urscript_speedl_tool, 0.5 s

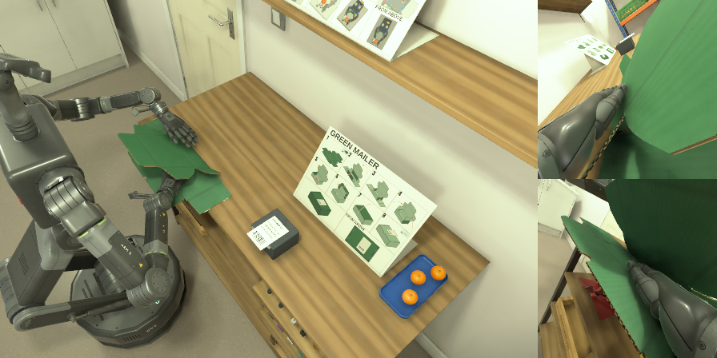R -381 1165 917, 1 89 45, 18 -44 88, 29, tips 55 104 74, 27 144 96, 4 153 102, -18 145 97, -40 123 85. L -394 1120 1106, 12 96 -25, -79 24 57, 28, tips 51 -104 76, 27 -141 100, 5 -154 102, -17 -145 97, -39 -121 88. Base. Camera 1932, 0 78 63, 100 0 0

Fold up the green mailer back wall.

speedl(in_tool([0.000, 0.000, 0.000, 0.00, 0.00, 0.00]), a=5) # right
rq_move(181) # right
set_thumb([0.000, 0.000, 0.000]) # right
set_index([0.000, 0.000, 0.000]) # right
set_middle([-0.002, 0.001, 0.000]) # right
set_ring([0.000, 0.000, 0.000]) # right
set_little([0.000, 0.000, 0.000]) # right
speedl(in_tool([-0.089, -0.049, -0.045, 0.13, -0.09, 0.24]), a=5) # left
rq_move(169) # left
set_thumb([-0.002, -0.003, -0.003]) # left
set_index([0.000, 0.000, 0.000]) # left
set_middle([0.000, 0.000, 0.000]) # left
set_ring([0.000, 0.000, 0.000]) # left
set_little([0.000, 0.000, 0.000]) # left
set_base([0.000, 0.000, 0.000])
